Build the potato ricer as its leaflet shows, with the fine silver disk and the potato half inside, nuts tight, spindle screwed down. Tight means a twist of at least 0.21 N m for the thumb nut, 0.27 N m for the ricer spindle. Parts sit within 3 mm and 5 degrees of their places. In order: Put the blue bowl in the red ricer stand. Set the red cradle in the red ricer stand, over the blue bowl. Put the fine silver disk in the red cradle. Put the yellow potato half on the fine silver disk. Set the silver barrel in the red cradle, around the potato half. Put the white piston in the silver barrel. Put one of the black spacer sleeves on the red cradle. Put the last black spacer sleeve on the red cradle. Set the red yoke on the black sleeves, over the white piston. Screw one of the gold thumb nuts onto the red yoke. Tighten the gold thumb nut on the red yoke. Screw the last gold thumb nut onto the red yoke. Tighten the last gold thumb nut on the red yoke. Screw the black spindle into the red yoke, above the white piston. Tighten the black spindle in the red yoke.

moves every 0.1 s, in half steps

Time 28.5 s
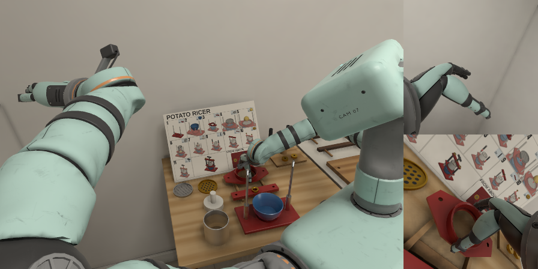C530 R536674466500600502477498597080t513490603i518594602m503592604e610599439 L428540370460536584592520534080t513510603i518411604m503411605e473538268

hold
R501490498
R501470498
R503444497
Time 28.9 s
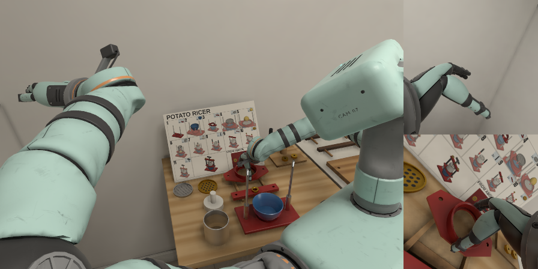C530 R536670466500600502477498597080t514490603i518594602m503593604e610598439 L428540370460536584592520534080t513510603i518411604m503411605e473538268

R502418492
R503402488
R506396481e513438498
R505394474t498512501m501491501e516434494
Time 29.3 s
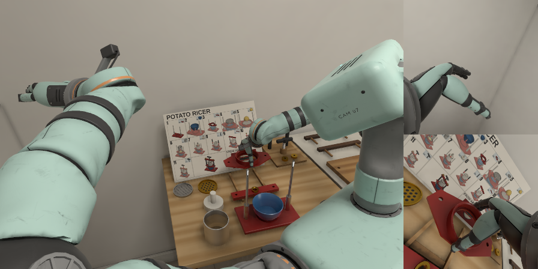C530 R536649463500600503477497597080t514490603i518594601m503593604e614586439 L428540370460536584592520534080t513510603i518411604m503411605e473538268

R508396467e515440492
R510398457e515442490
R514406446e514444487 Le499500502
R514414435t497510501e513442485
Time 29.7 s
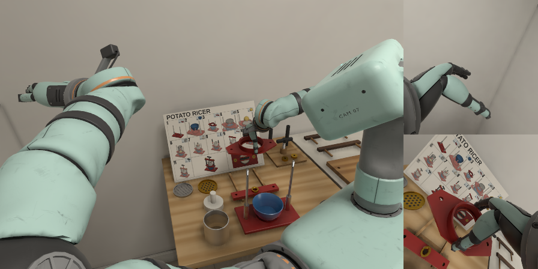C530 R539629453499600503477497597080t513492603i518595601m503593604e618573437 L428540370460536584592520534080t513510603i518411604m503411605e473538268

R515424425498500501500
R518434416
R522446409
R523460405
